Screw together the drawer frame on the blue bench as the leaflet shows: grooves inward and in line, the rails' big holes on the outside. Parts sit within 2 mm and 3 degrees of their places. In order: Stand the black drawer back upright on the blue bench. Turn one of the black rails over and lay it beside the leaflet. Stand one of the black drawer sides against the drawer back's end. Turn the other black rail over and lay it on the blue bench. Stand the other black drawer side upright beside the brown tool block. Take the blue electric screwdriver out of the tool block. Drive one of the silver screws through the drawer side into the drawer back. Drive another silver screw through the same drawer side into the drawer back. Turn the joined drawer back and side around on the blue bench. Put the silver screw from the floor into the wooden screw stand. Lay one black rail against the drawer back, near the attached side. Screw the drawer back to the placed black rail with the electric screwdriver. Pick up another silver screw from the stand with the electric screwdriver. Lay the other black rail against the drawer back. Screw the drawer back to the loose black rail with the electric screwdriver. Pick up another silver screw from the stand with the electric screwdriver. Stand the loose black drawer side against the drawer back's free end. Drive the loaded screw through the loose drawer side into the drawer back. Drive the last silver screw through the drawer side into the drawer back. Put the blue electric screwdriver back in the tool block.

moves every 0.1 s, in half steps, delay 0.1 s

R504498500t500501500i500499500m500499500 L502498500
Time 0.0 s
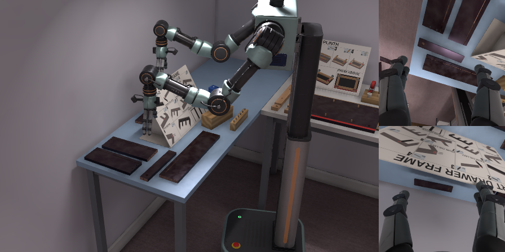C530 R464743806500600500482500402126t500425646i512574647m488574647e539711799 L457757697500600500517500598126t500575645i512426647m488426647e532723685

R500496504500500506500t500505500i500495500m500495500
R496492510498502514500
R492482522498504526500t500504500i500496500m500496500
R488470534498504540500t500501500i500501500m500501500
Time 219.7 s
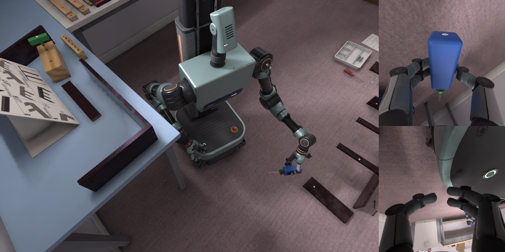C560 R504812372551583477555489582017t500482629i512517631m488517631e434735448 L643823348482588456511457410035t500527645i512475646m488475646e611761441

hold
hold
R492498494
R481498485
R464498474
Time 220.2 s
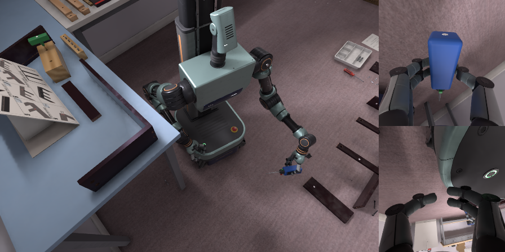C560 R503812372551583477555489582017t500482629i512517631m488517631e433735447 L643823348482588456511457410035t500527645i512475646m488475646e611761441

R451500465
R444502463501502502500
R441508469501502504500
R442524489504502505500
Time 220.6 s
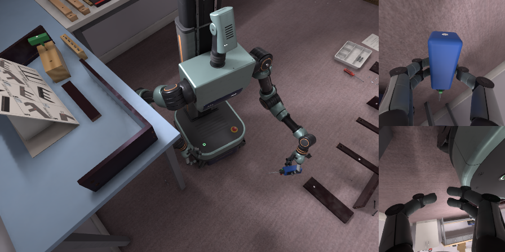C560 R495812365551583477556489582017t500482629i512517631m488517631e414730430 L643823348482588456511457410035t500527645i512475646m488475646e611761441

R442540510509502508500
R446552528512502511500
R447560536513502515500
R448564542513502515500
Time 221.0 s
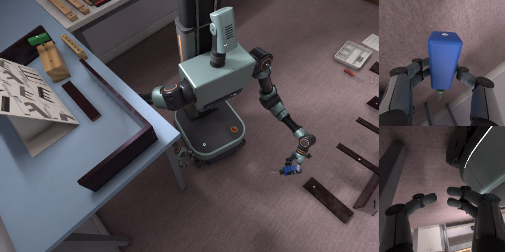C560 R483820366546587481557487581017t500482629i512517631m488517631e406724420 L643823348482588456511457410035t500527645i512475646m488475646e611761441

R447564543516502516500
R444556529514504517500
R440550511514506517500
R438538484512508517500
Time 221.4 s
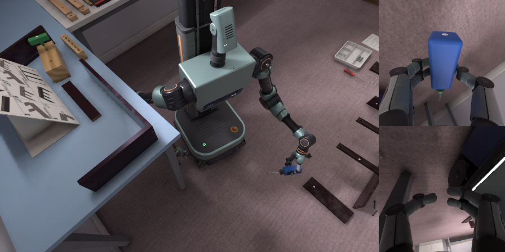C560 R473831374537592489560485579017t500482629i512517631m488517631e409727424 L643823348482588456511457410035t500527645i512475646m488475646e611761441

R431528461509512520500
R426522442507514523500
R425518436507514523500
R423518430507514523500
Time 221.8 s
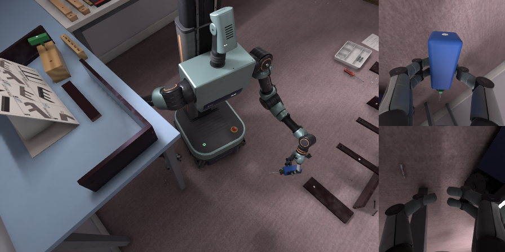C560 R459839369524597494567488573017t500482629i512517631m488517631e407729415 L643823348482588456511457410035t500527645i512475646m488475646e611761441

R423518432507514523500
R433520437505514522500
R444524444504512520500
R466532459504508513500
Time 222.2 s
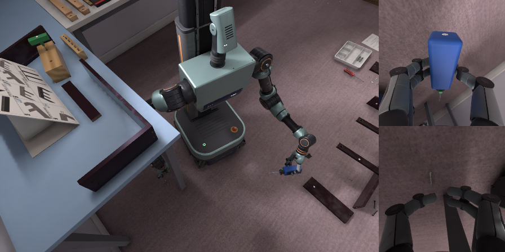C560 R441844354506600498576496565017t500482629i512517631m488517631e407731404 L643823348482588456511457410035t500527645i512475646m488475646e611761441

R487536473502504508500
R499532485
R504522492
hold
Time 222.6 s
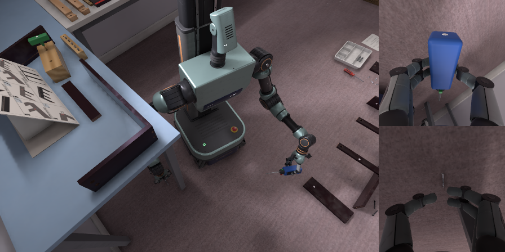C560 R437851347500600500579500561017t500482629i512517631m488517631e414740402 L643823348482588456511457410035t500527645i512475646m488475646e611761441

hold
hold
hold
R500508500
R501518502
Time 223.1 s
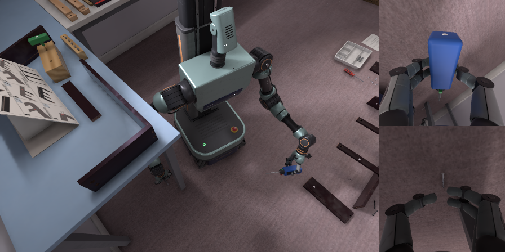C560 R437853347500600500579500562017t500482629i512517631m488517631e415742402 L643823348482588456511457410035t500527645i512475646m488475646e611761441

R503532501
R504544501499502498500
R506550500
R505548503500502500500
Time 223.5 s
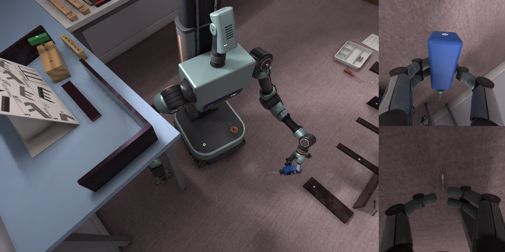C560 R437859347500600500579500561017t500482629i512517631m488517631e420747403 L643823348482588456511457410035t500527645i512475646m488475646e611761441

R504538501
R503524501
R503512501
R500502500
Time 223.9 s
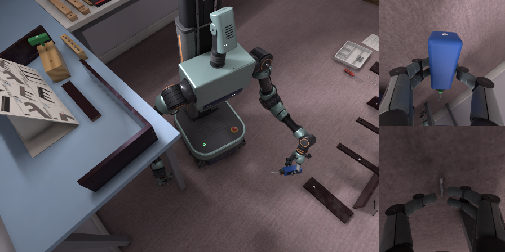C560 R438867347500600500580500560017t500482629i512517631m488517631e427752402 L643823348482588456511457410035t500527645i512475646m488475646e611761441

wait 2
R500498500
hold
R500502500
R500508500
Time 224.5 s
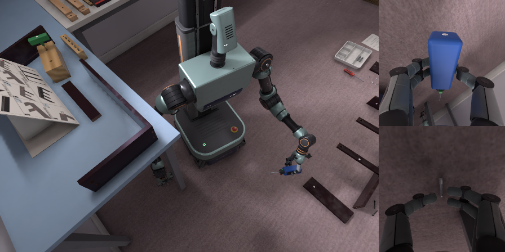C560 R438868347500600500580500560017t500482629i512517631m488517631e427753401 L643823348482588456511457410035t500527645i512475646m488475646e611761441

R499516498
R500520500
R500522500
R500524500
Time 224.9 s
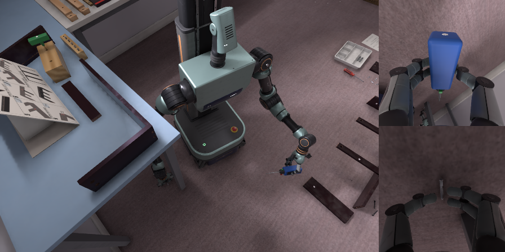C560 R438872347500600500580500560017t500482629i512517631m488517631e430754400 L643823348482588456511457410035t500527645i512475646m488475646e611761441

R499518498
R500510500
R500504500
hold
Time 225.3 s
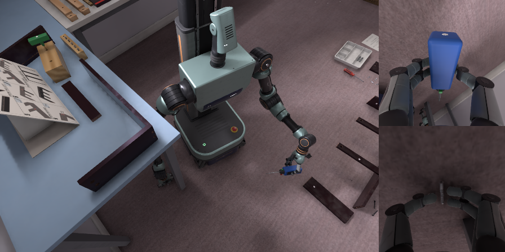C560 R438875347500600500580500560017t500482629i512517631m488517631e433756399 L643823348482588456511457410035t500527645i512475646m488475646e611761441

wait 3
R500500500
hold
R500502500
hold
R500502500
